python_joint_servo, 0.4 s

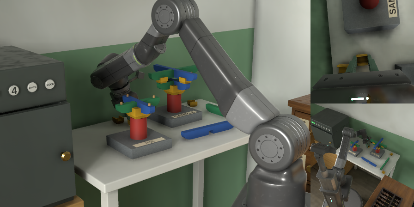R joints 13 54 64 -23 69 113, 619 -277 799, -17 -33 -93, -89 46 0, 32. Torso joints 326. Base. Camera -103 1054 1310, 41 -87 -28, -90 -43 -1
arm.servo_j([0.233, 0.947, 1.112, -0.397, 1.205, 1.981])
arm.gripper.move(0.032)
torso.move(0.326)
base.move(0.000, 0.000, 0.000)

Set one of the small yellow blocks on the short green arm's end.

arm.servo_j([0.232, 0.919, 1.107, -0.395, 1.231, 1.952])
arm.gripper.move(0.000)
